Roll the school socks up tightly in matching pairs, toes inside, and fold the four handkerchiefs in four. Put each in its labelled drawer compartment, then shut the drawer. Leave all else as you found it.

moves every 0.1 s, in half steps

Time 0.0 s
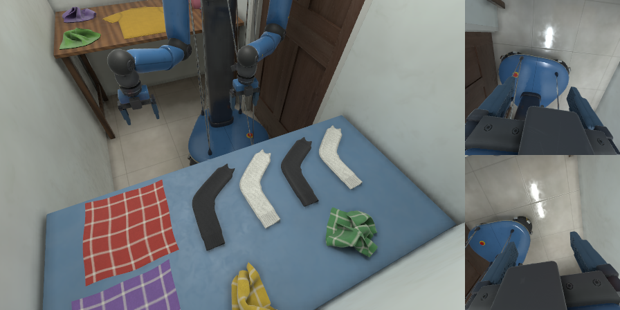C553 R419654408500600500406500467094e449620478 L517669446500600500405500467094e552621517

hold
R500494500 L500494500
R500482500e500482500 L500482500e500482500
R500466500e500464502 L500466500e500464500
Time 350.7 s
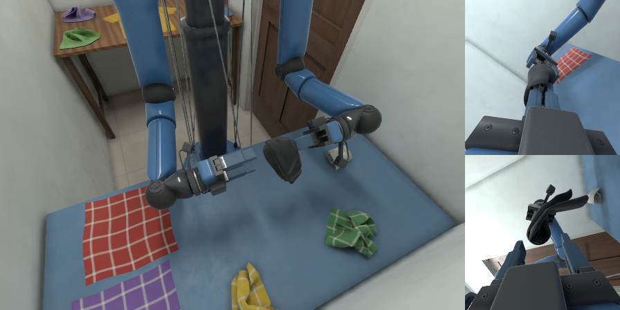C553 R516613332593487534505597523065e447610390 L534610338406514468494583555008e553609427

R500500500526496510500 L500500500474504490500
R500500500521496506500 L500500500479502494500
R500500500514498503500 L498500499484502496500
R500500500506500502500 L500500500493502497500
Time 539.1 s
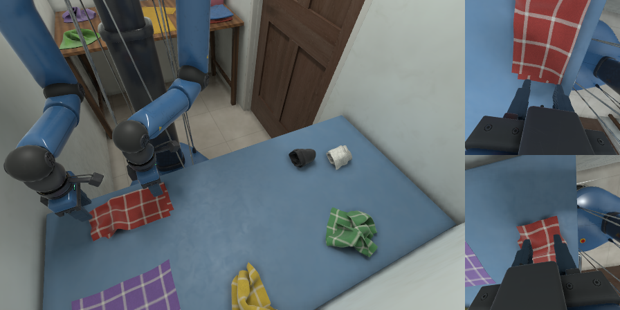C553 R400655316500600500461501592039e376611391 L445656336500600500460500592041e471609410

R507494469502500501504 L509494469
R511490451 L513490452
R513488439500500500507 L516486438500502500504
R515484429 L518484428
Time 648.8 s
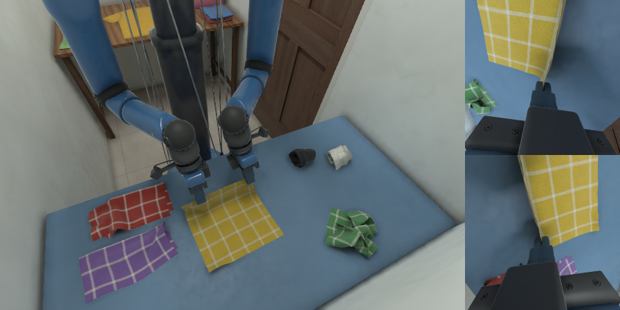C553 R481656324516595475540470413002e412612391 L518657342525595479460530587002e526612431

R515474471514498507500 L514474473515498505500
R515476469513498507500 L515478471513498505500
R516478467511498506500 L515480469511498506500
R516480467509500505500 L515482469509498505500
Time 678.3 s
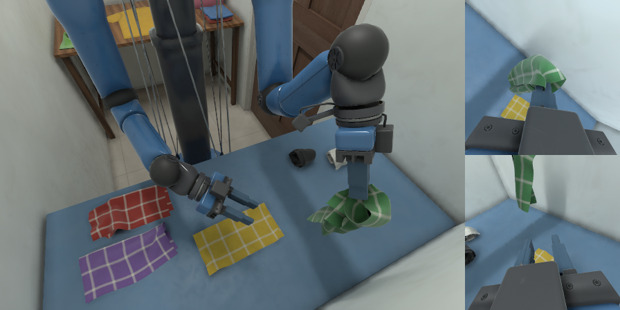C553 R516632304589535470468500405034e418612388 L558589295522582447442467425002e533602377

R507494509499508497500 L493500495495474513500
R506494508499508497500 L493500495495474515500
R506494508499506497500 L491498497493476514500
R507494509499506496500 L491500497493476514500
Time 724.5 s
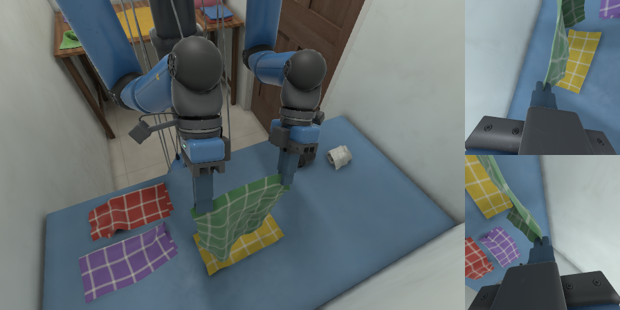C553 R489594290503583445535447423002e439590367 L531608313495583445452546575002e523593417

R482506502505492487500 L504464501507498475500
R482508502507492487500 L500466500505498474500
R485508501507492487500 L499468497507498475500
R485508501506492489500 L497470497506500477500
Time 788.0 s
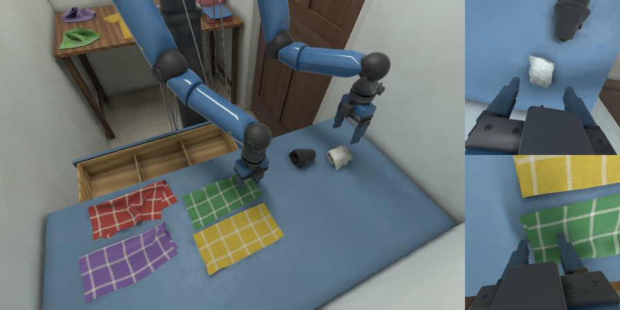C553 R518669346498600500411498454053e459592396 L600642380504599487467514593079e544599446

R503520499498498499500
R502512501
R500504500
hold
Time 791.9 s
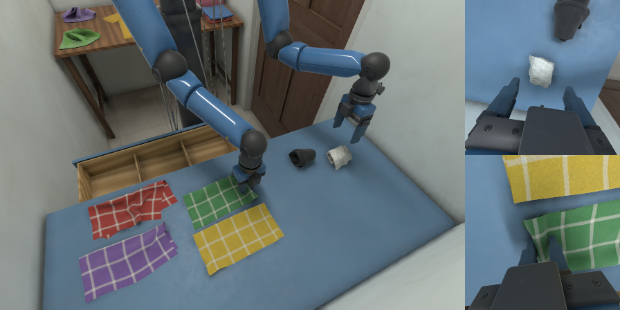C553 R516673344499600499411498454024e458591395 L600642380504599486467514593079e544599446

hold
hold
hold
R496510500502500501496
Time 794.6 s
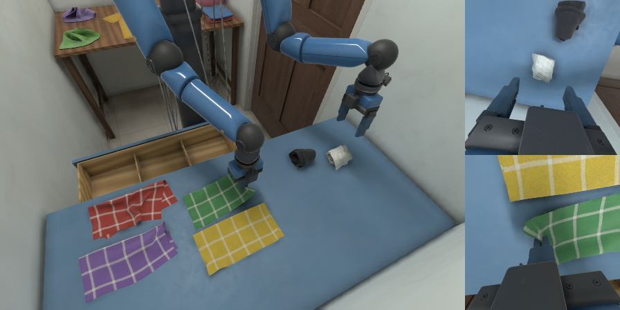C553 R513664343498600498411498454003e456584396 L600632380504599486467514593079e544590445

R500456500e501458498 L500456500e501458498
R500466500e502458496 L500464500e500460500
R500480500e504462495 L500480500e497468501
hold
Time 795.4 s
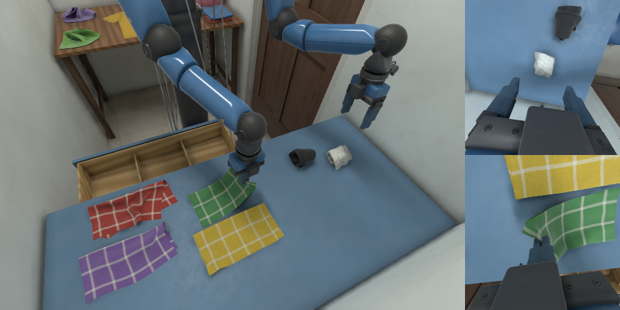C553 R513656343498600498411498454003e457575395 L600624380504599487467514593079e544581446

R495490498
R486478496
R480466495503500499500
R475458493
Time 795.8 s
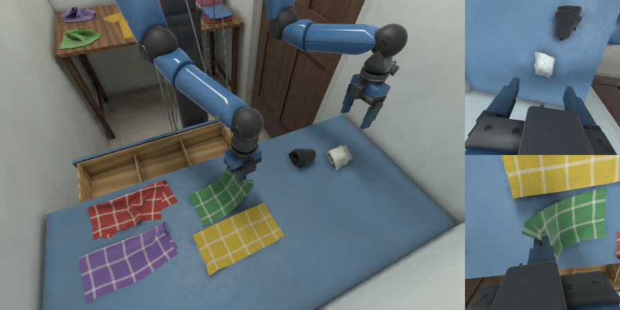C553 R510652342499600499411499454003e454577397 L600624380504599487467514593079e544581446

R472450489
R469448490501500498500
R469446490
R467444490
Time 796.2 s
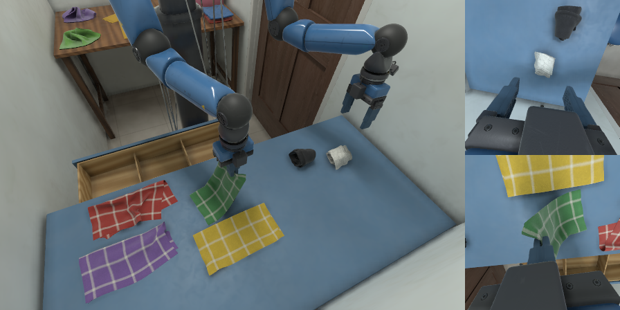C553 R503638340500600499411500454003e448579399 L600624380504599487467514593079e544581446

R468440494502500501500
R465436499
R463438503
R461446509
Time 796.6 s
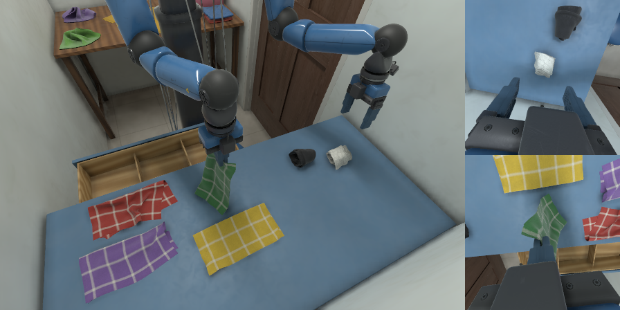C553 R495625340500600500411500454003e445581400 L600624380504599487467514593079e544581446

R460468515
R461486518500502500500
R456496524500504500500
R454498534502504501500
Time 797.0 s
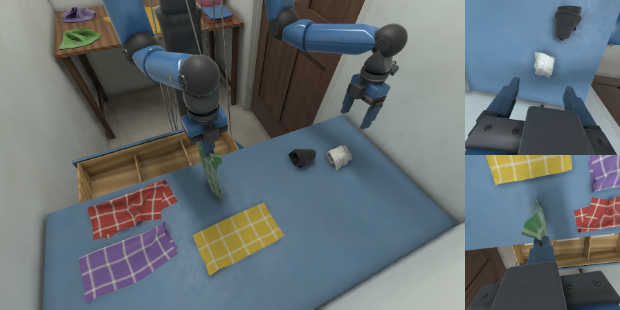C553 R485622345501600500411501455003e439584405 L600624380504599487467514593079e544581446

R452500542502504501500
R448502547500504500500
R446502550499504502500
R448500551499504502500
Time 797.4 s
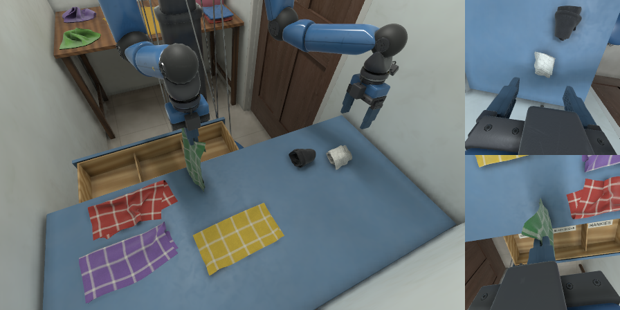C553 R474622355500600500409500458003e430587415 L600624380504599487467514593079e544581446

R449502549
R449502545502502501500
R447502544
R447504544
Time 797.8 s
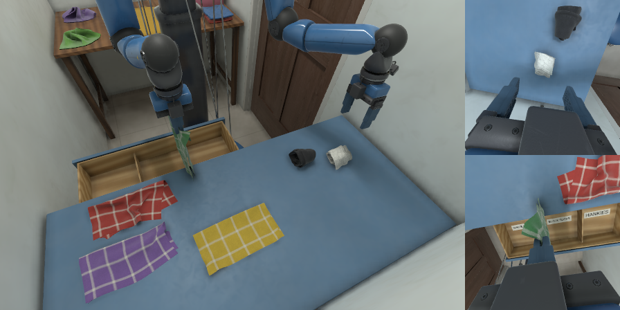C553 R462622366500600500409500459003e421588427 L600624380504599487467514593079e544581446

R446506546
R446508546
R449510540
R450512532
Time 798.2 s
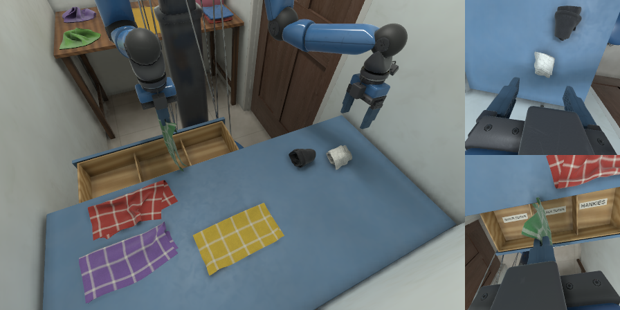C553 R451624375500600500409500459003e414587440 L600624380504599486467514593079e544581446

R450516523
R451522515
R456530509
R461534504
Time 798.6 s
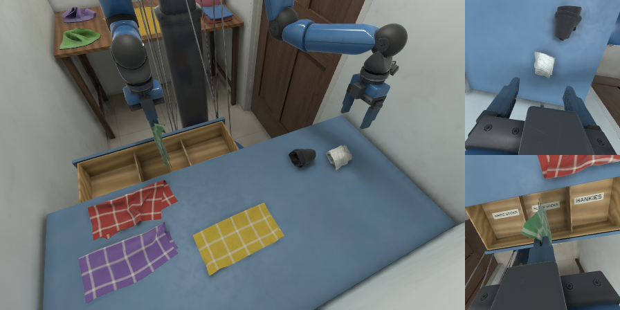C553 R442629378500600501409501459003e412585450 L600624380504599487467514593079e544581446

R469530501
R478522499
R489512499
hold
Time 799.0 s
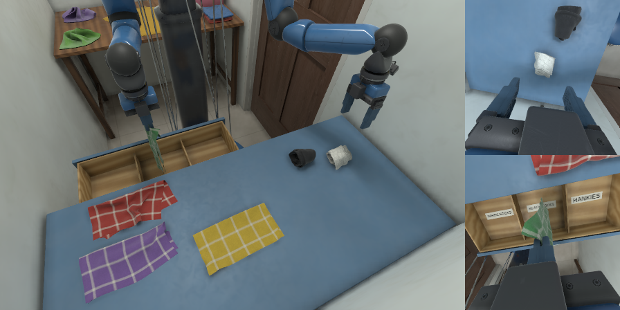C553 R437634378500600501409500459003e413584454 L600624380504599487467514593079e544581446

hold
hold
B500498500
B499491500
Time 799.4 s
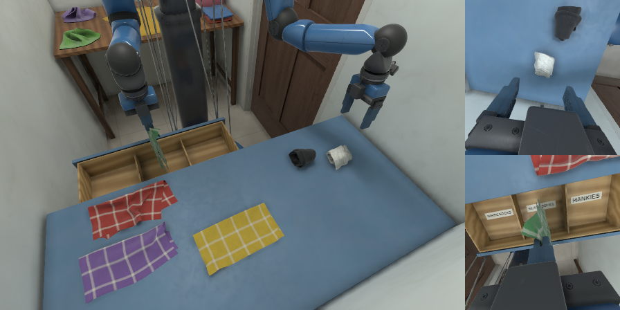C553 R436634378500600500409500459003e413584454 L600624380504599486467514593079e544581446

R498500499 B498479500
B498467500
B497459500
B496455500
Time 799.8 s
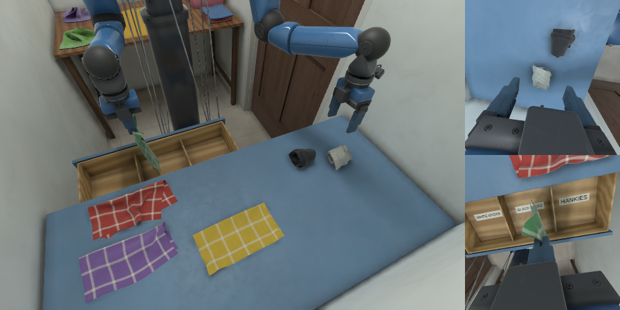C553 R422634373500600500409500459003e400584449 L585624375504599486467514593079e531581441

B497454500
B497459500
B497468500
B498479500
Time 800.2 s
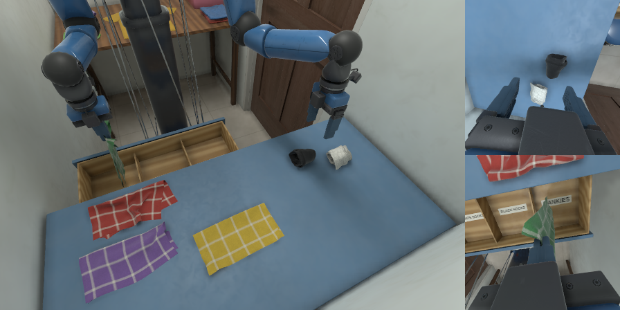C553 R406634367500600501409501459003e383584443 L569624369505599487467514593079e514581435

hold
hold
hold
hold
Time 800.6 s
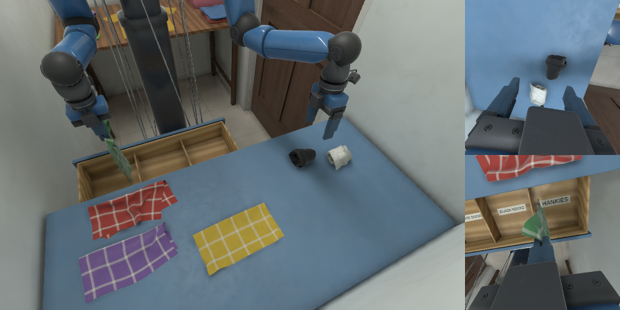C553 R405634367500600500409500459003e381584443 L569624369504599486467514593079e512581434

L496498498
hold
hold
hold
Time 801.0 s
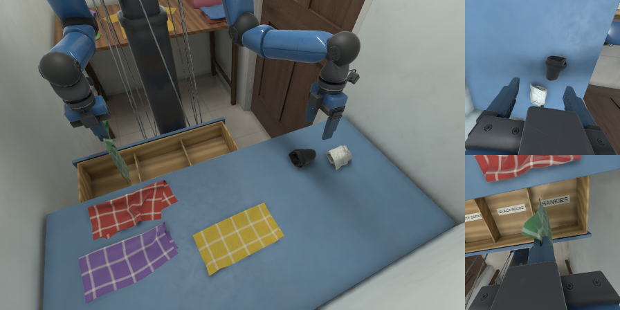C553 R404634367500600501409500459003e381584443 L568624369505599487467514593079e512581434

hold
hold
hold
hold
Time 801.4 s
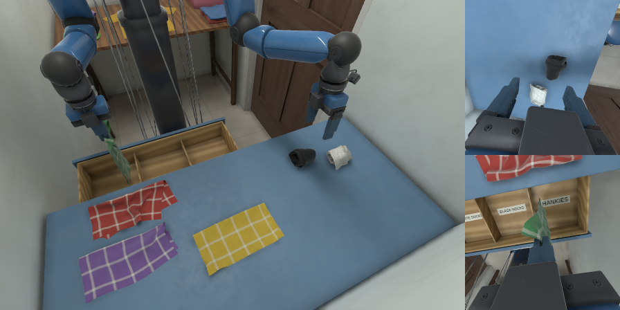C553 R405634367500600500409500459003e381584443 L568624369504599486467514593079e512581434

hold
hold
hold
hold
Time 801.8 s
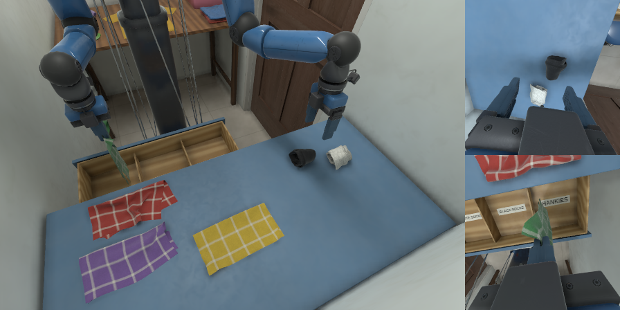C553 R405634367500600501409500459003e381584443 L568624369504599487467514593079e512581434

hold
hold
hold
hold
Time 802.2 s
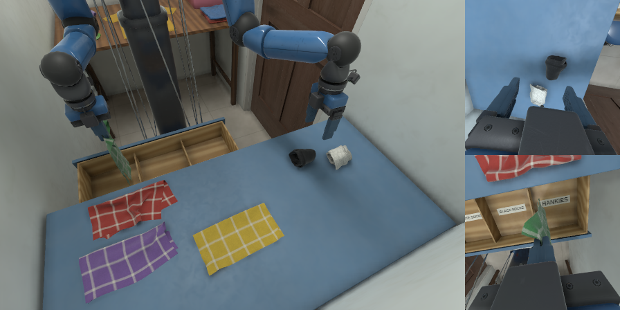C553 R405634367500600500409500459003e381584443 L568624369504599487467514593079e512581434

hold
hold
hold
hold
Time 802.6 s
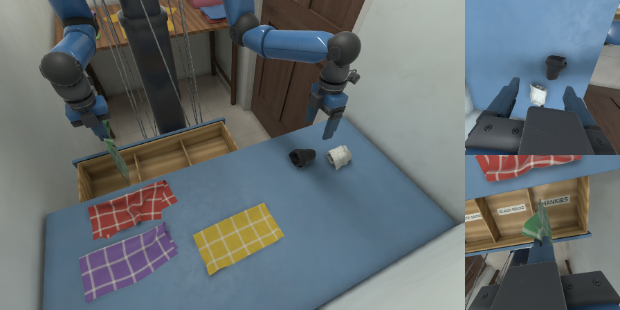C553 R405634367500600500409500459003e381584443 L568624369504599487467514593079e512581434

hold
hold
hold
hold
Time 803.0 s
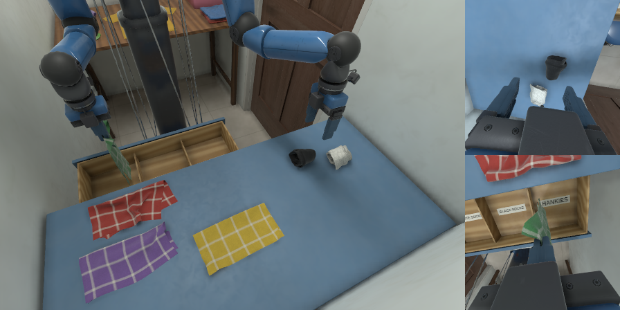C553 R405634367500600500409500459003e381584443 L568624369504599487467514593079e512581434

hold
hold
hold
hold
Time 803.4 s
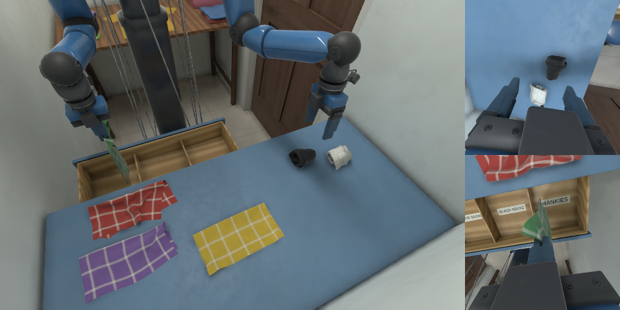C553 R405634367500600500409500459003e381584443 L568624369504599487467514593079e512581434

hold
hold
hold
hold
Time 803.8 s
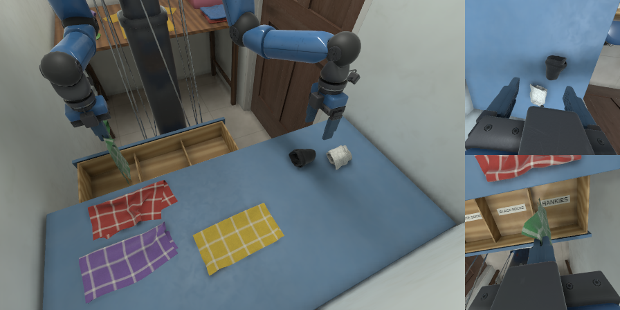C553 R405634367500600500409500459003e381584443 L568624369504599487467514593079e512581434

hold
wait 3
R500506500
R500516500
R502526501
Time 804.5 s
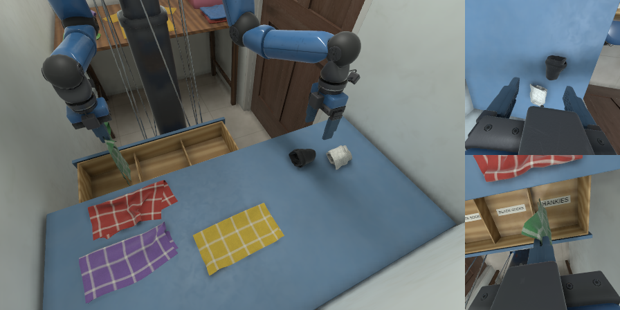C553 R405637367500600501409500459003e381584443 L568624369504599487467514593079e512581434

R501532503
R503536503498502499500
R505540502
R507542503
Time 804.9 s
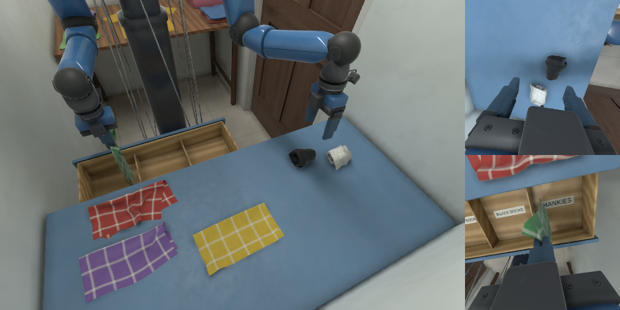C553 R406645367500600500408500460003e381584443 L568624369504599487467514593079e512581434

R507540503
R502538501
R493538497
R482536492
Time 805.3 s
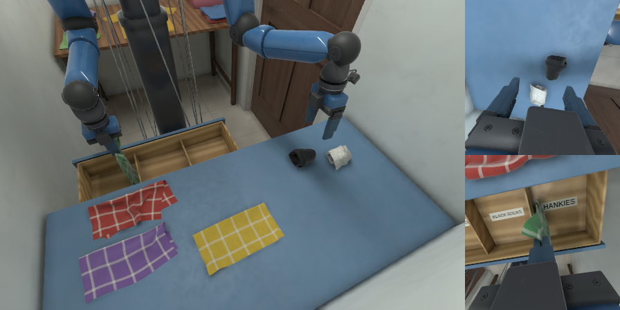C553 R405654367500600500408500460003e381584443 L568624369504599487467514593079e512581434

R475532488
R473530488
R473528488
R471528487
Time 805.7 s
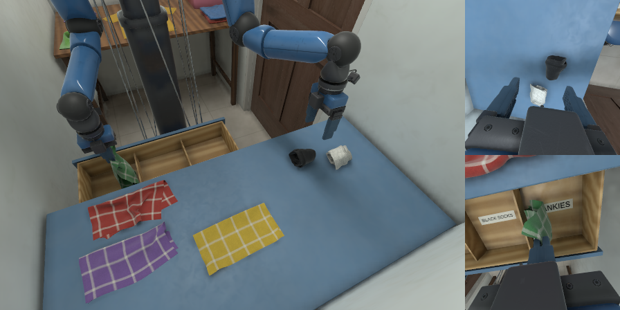C553 R399661364500600500408500460003e385585441 L568624369504599487467514593079e512581434

R471528487
R470528489
R471528487
R471528487
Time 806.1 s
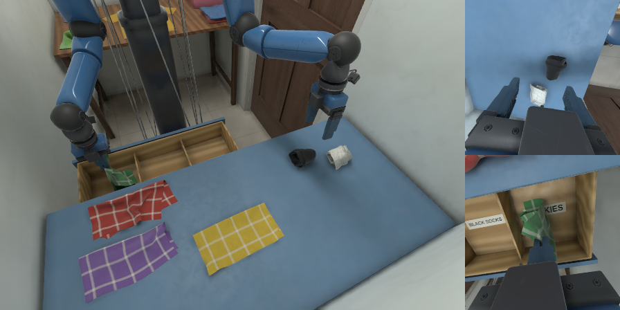C553 R393668361500600500408500460003e388586438 L568624369504599487467514593079e512581434

R471528487
R471528487
R471528487
R473528488
